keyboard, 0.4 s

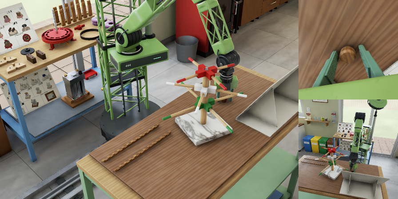R 356 1133 1564, 0 100 0, 100 0 0, 54. Base. Camera 1972, -2 58 81, 100 4 0

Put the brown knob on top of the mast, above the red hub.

> r1 q1 x39
